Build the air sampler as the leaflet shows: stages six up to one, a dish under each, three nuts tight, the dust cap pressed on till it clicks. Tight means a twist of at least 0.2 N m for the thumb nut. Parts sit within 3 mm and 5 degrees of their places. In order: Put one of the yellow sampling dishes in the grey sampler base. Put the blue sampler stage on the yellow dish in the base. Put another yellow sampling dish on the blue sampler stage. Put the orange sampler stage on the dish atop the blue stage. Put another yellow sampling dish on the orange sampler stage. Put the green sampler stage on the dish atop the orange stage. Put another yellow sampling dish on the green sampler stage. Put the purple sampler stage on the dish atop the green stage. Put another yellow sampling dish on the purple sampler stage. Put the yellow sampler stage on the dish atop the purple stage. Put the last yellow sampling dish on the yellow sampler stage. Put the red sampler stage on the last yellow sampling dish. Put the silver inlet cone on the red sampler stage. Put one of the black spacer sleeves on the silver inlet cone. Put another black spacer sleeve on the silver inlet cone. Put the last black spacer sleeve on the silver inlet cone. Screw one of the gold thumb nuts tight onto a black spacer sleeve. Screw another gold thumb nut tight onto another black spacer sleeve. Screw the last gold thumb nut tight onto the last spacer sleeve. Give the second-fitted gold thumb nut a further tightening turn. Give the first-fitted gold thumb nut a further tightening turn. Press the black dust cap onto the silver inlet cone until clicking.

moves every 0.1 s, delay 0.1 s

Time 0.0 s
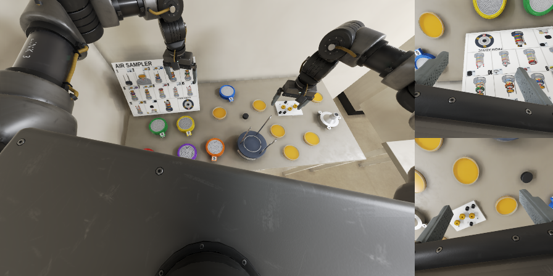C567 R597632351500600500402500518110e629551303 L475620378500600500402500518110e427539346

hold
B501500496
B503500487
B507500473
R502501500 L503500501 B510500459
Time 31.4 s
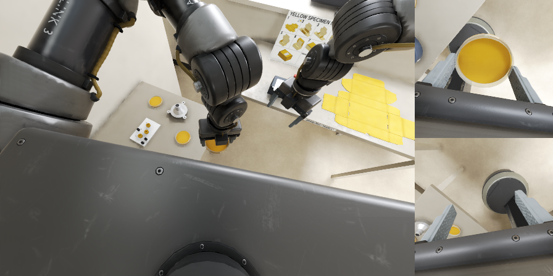C567 R573607322500600500559500419098e625514301 L514609295500600500599500514086e477513336

B500500546
L498499498 B500500553
R499499499 B500500559
B500500563
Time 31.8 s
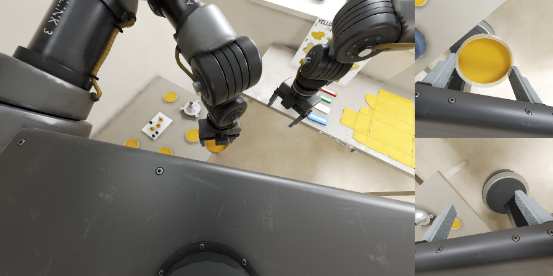C567 R573607322500600500559500419098e626514298 L513609294500600500599500514086e479513336

B500500568
R499500501 B500500572
B500500577
B500500580
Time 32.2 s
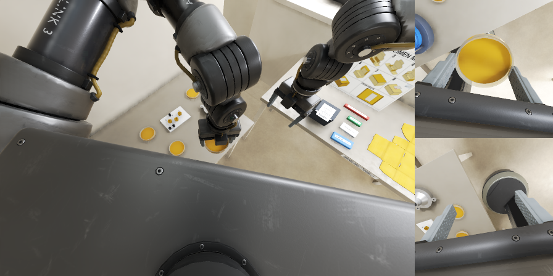C567 R573607322500600500559500419098e627514297 L513609294500600500599500514086e480513336

B500500583
B500500584
R499500500 B500500586
B500500587
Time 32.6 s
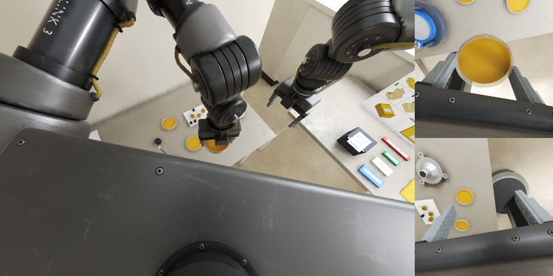C567 R573607322500600500559500419098e627514297 L513609294500600500599500514086e481513336

B500500587
B500500587
B500500586
B500500584
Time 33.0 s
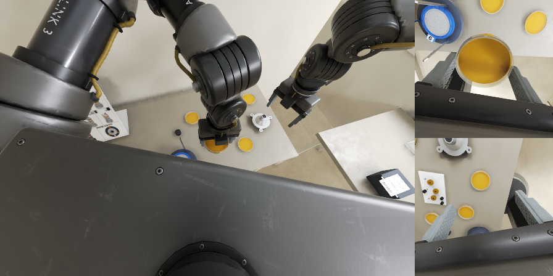C567 R573607322500600500559500419098e627514297 L513609294500600500599500514086e481513336

B500500581
B500500578
B500500576
B500500572
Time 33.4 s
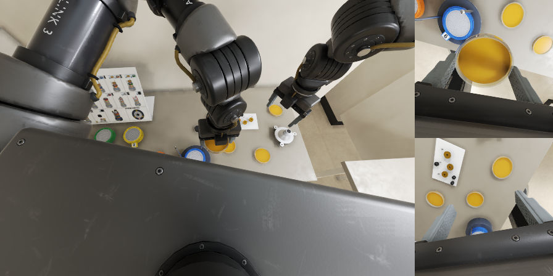C567 R573607322500600500559500419098e627514297 L513609294500600500599500514086e480513336

B500500566
B500500562
R501500499 B500500557
B500500550
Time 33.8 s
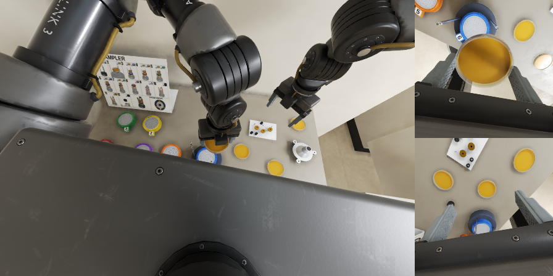C567 R573607322500600500559500419098e626514298 L513609294500600500599500514086e479513336

B500500545
B500500538
B500500530
R501500499 L501500500 B500500523
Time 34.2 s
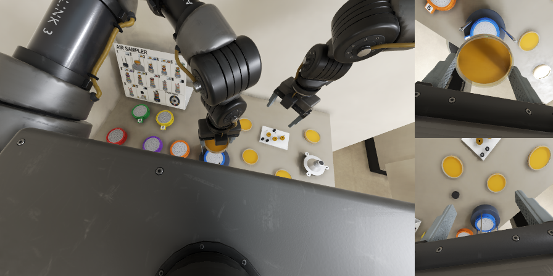C567 R573607322500600500559500419098e626514299 L513609294500600500599500514086e478513336

B500500517
B500500510
R501499499
hold
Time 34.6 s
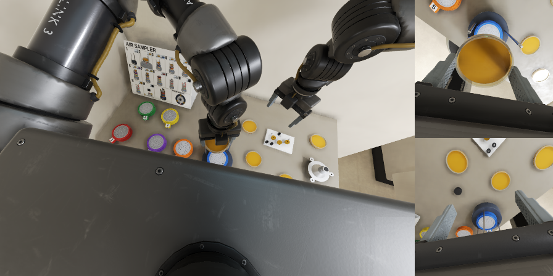C567 R573607322500600500559500419098e625514301 L514609294500600500599500514086e477513335

hold
hold
hold
L503508500500501500500
L506517500500502500500
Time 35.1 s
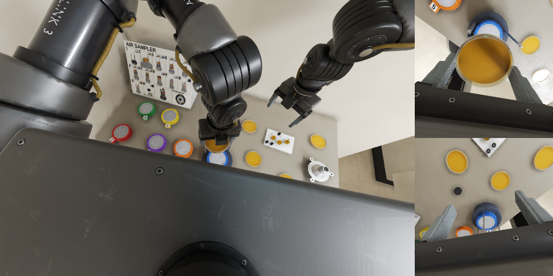C567 R573607322500600500559500419098e625514301 L513609294500600500599500514086e477513336

L508523499500502500500
L508521500500502500500
L505513500
hold
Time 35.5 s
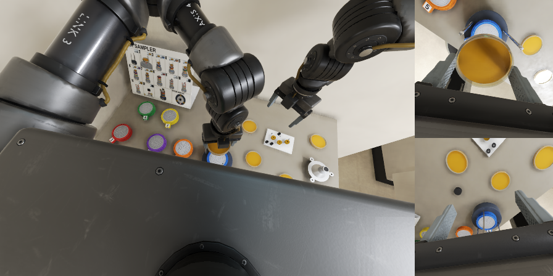C567 R573607322500600500559500419098e625514301 L516617294500600500599500511086e481520336

hold
hold
hold
L503512498
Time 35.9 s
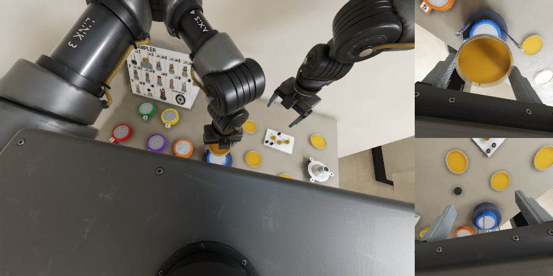C567 R573607322500600500559500419098e625514301 L517618295500600500599500511086e482521336

L505525497
L504541497
L502550499
L500556499
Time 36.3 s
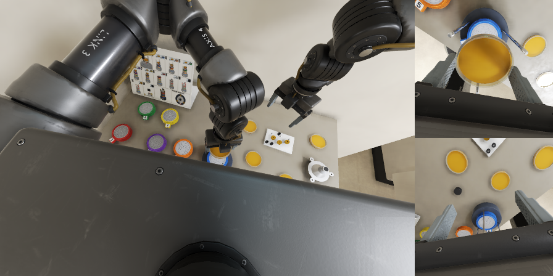C567 R573607322500600500559500419098e625514301 L518627294500600500599500511086e485530336

L499557500e504549499
L499554500e500550498
L500548500e494552498
L499539499e492544498
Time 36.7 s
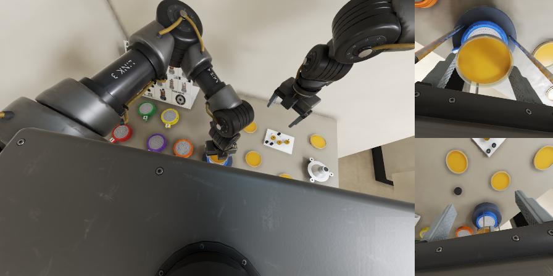C567 R573607322500600500559500419098e625514301 L518649294500600500599500511086e487550336

L499530500e494531497
L500520500
L500513500
L500508500
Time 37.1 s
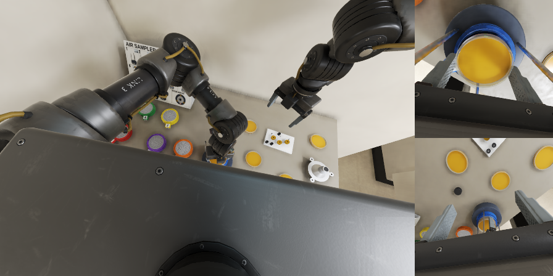C567 R573607322500600500559500419098e625514300 L518661293500600500599500511086e484563335

L500506500
hold
hold
L500500500
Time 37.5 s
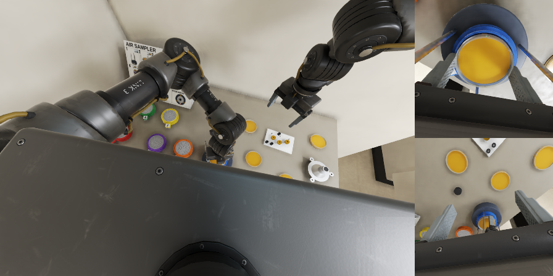C567 R573607322500600500559500419098e625514301 L518664294500600500599500511086e484565335

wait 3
L500500500500500500512
hold
L500501500
hold
hold
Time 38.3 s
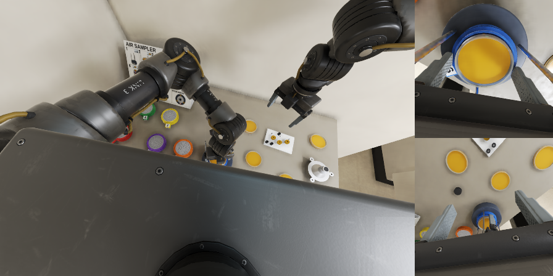C567 R573607322500600500559500419098e625514301 L518664294500600500599500511098e484565335

hold
L499499500
L499489500
L500477500
L501462500
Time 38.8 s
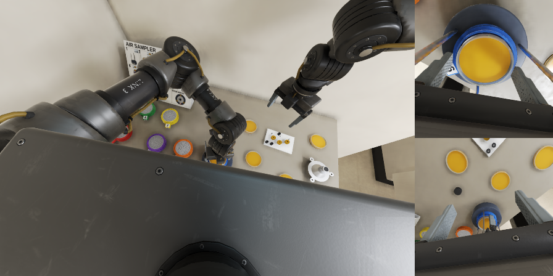C567 R573607322500600500559500419098e625514301 L518662294500600500599500511098e484565335

L500452499
L500445500
L500442500
L500441500e500446500
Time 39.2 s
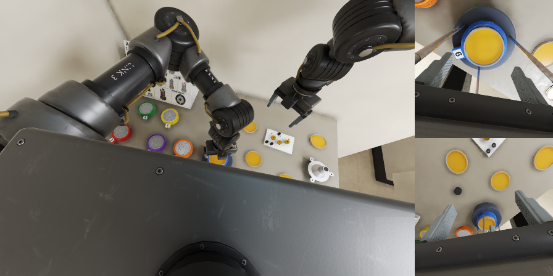C567 R573607322500600500559500419098e625514301 L518643294500600500599500511098e485551337

L499443500500499500512e500435495
L494451510500498500500e487439499
L487462522500496501500e470454507
L478480535499494501500e455480515
